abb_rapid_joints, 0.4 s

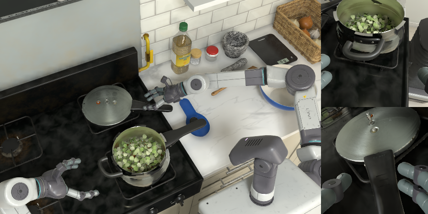R joints 127 28 -121 90 -28 15 -119, 692 93 87, 37 78 -51, 79 -55 -26, 56, tips 0 -37 145, 12 36 147, -12 37 147. L joints 24 70 33 93 -54 115 -146, 422 447 211, 12 -78 -61, -99 -16 0, 108, tips 0 63 146, 12 -62 147, -12 -62 147. Torso joints 147. Camera -85 452 1214, 52 -28 -80, -46 -89 2
T_ROB_R: MoveAbsJ [127.2,28.4,-121.5,89.9,-28.3,15.4,-118.7], vmax, fine, tool0;
T_ROB_R: g_MoveTo 56.5;
T_ROB_R: Set_thumb [0.0,-37.0,145.4];
T_ROB_R: Set_index [11.5,36.3,146.6];
T_ROB_R: Set_middle [-11.5,36.9,146.6];
T_ROB_L: MoveAbsJ [24.1,69.6,33.1,92.9,-54.1,114.9,-146.4], vmax, fine, tool0;
T_ROB_L: g_MoveTo 107.8;
T_ROB_L: Set_thumb [0.0,63.0,145.7];
T_ROB_L: Set_index [11.5,-62.0,146.6];
T_ROB_L: Set_middle [-11.5,-61.7,146.7];
Set_torso [146.9];

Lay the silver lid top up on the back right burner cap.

T_ROB_R: MoveAbsJ [139.5,30.0,-123.1,89.2,-30.4,29.0,-114.9], vmax, fine, tool0;
T_ROB_R: g_MoveTo 56.2;
T_ROB_R: Set_thumb [0.0,-37.3,145.4];
T_ROB_R: Set_index [11.5,35.9,146.5];
T_ROB_R: Set_middle [-11.5,36.2,147.0];
T_ROB_L: MoveAbsJ [24.1,69.6,33.0,92.8,-54.1,114.8,-146.5], vmax, fine, tool0;
T_ROB_L: g_MoveTo 108.3;
T_ROB_L: Set_thumb [0.0,62.9,145.7];
T_ROB_L: Set_index [11.5,-62.4,146.3];
T_ROB_L: Set_middle [-11.5,-62.4,146.5];
